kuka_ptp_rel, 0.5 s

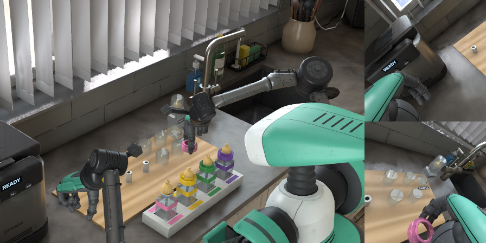R joints 141 36 -122 111 -95 89 -68, 506 -168 141, 1 -1 -100, 69 -72 1, 41, tips 15 17 124, 24 74 125, 6 73 125, -10 42 56, -22 41 51. L joints 141 88 -101 122 88 -87 35, 427 336 223, -1 0 -100, -100 -1 1, 34, tips 15 -22 124, 23 -71 125, 6 -71 125, -10 -40 66, -22 -39 59. Torso joints 233. Base. Camera -411 1057 1131, 53 -68 -51, -76 -64 7

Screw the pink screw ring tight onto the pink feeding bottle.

R: PTP_REL {A1 0.78, A2 3.56, A3 10.17, A4 8.17, A5 1.88, A6 -17.31, A7 -33.89}
R: GRIP(26.0)
R: SET_thumb({thumb_x 0.1, thumb_y 2.2, thumb_z -0.1})
R: SET_index({index_x -0.6, index_y -1.2, index_z -0.5})
R: SET_ring({ring_x 0.3, ring_y 1.0, ring_z 0.0})
L: PTP_REL {A1 -0.04, A2 0.06, A3 -0.05, A4 0.05, A5 -0.04, A6 0.06, A7 -0.01}
